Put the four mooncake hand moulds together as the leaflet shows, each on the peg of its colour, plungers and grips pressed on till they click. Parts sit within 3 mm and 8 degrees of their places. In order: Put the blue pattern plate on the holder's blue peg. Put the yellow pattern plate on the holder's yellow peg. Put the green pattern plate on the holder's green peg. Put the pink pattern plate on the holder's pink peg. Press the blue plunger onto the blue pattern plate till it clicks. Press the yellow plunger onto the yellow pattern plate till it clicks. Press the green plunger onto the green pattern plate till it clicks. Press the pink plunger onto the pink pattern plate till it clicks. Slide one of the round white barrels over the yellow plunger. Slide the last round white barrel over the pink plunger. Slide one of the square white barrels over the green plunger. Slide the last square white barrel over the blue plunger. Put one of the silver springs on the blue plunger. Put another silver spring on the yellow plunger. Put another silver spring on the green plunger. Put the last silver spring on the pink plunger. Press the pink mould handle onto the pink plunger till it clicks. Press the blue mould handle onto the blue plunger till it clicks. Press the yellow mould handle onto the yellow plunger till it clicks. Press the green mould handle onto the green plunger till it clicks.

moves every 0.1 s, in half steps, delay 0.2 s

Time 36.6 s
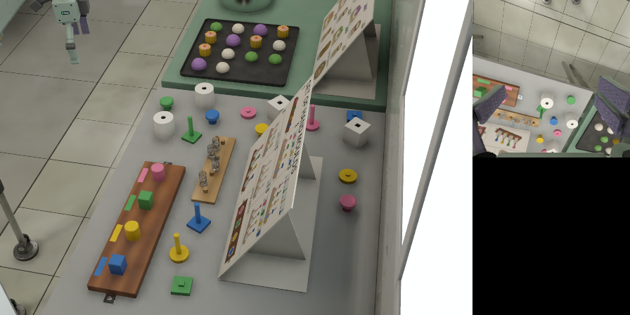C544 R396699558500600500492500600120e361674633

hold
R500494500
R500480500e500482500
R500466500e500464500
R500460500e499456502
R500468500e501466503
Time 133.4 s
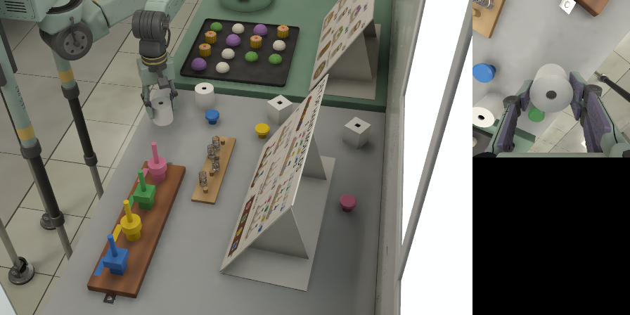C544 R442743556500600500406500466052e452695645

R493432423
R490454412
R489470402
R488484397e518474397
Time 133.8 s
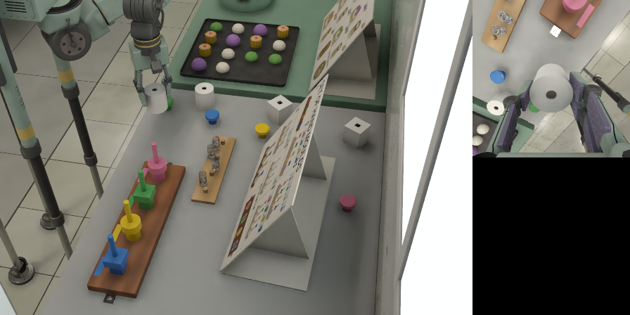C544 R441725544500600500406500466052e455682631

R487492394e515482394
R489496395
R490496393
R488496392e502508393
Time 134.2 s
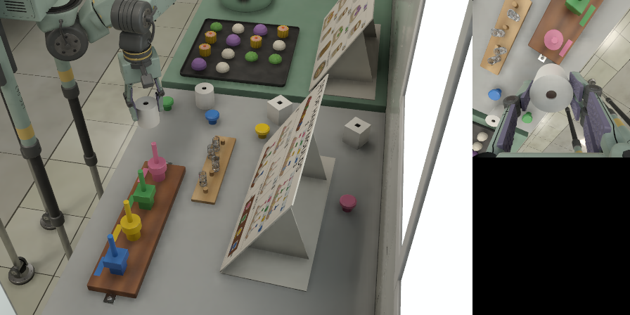C544 R438720522499600501406500466052e459675608

R489496395e502526393
R489496395e492520394
R489498395
R489498395
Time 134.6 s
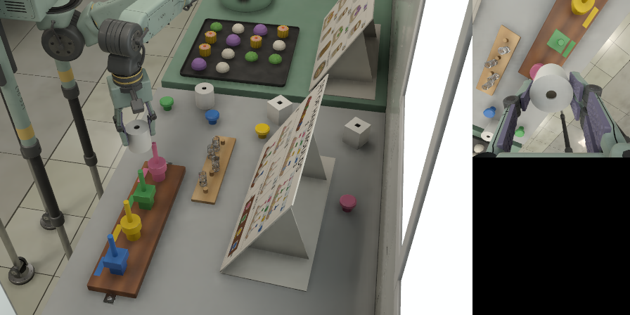C544 R436719500499600501406500466052e459676585

R491498396
R490498400
R491502415
R495512446
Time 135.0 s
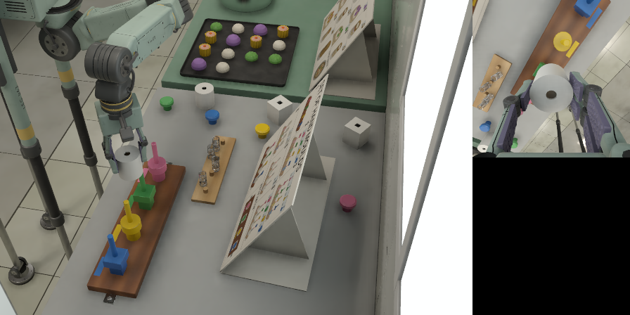C544 R433718477499600501406500466052e452677562

R500520472
R502516489
hold
hold
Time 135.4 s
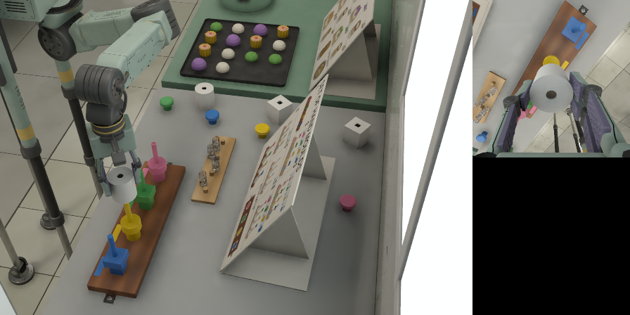C544 R432720464500600500406500466052e447679551

hold
R502524501
R502548501
R502564501
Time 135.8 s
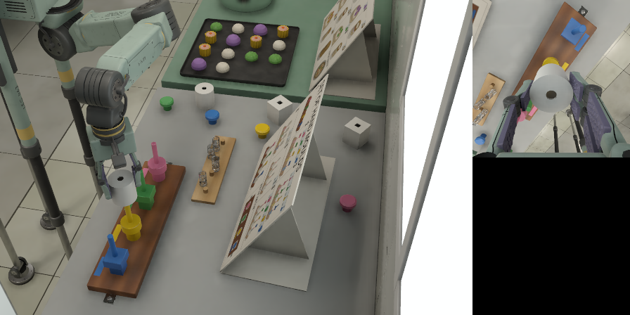C544 R432721464500600500406500466052e447679551

R500564500
R498548499
R500534500
R500522500
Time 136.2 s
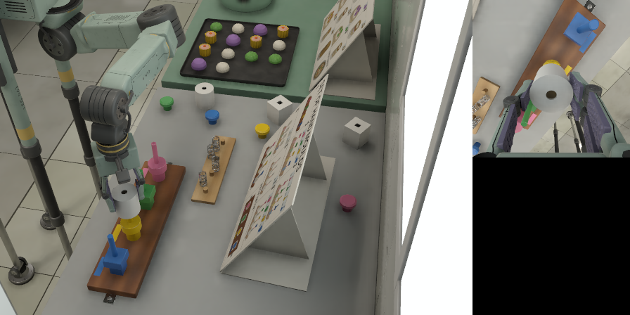C544 R432733464500600500406500466052e450684551

R500520500
R500524500
R500528500
R500530500
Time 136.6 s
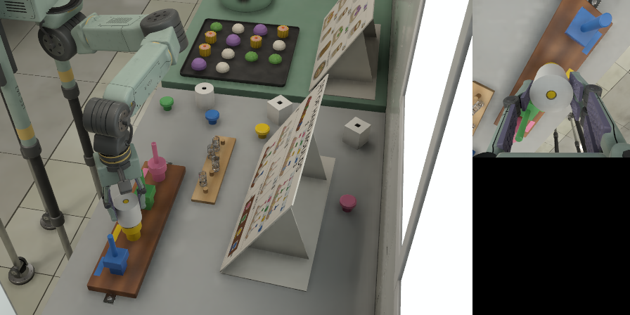C544 R432739464500600500406500466052e451687552

R500532500
R500536500
R500536500
R502530501
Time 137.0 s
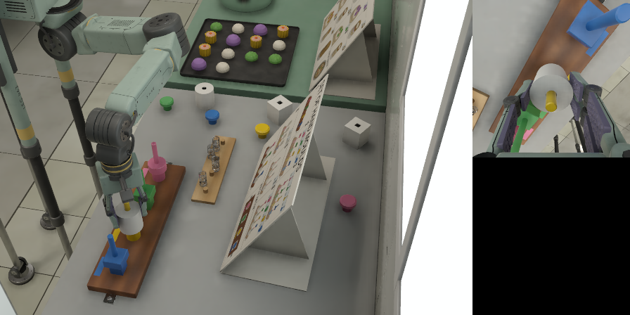C544 R432745464500600500406500466052e452690552

R502524501
R500514500
R498510499
hold
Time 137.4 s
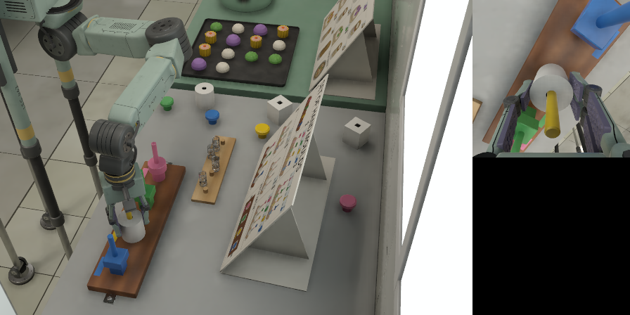C544 R432752464500600500406500466052e453693552

hold
hold
R500500500500500500516
hold
hold
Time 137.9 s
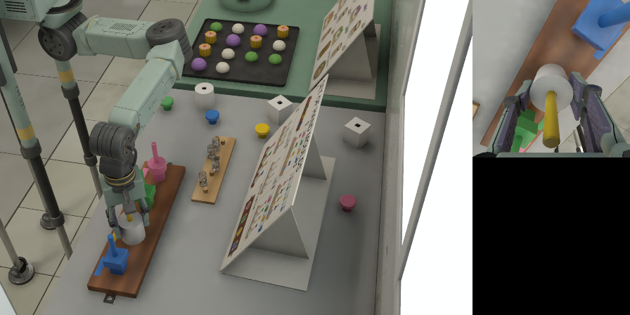C544 R432753464500600500406500466052e453694552

hold
hold
hold
R500486500
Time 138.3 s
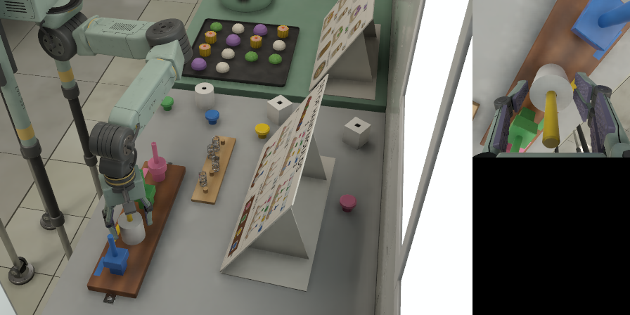C544 R432753464500600500406500466068e453694552

R500460500
R500430500
R500406500
R503402511
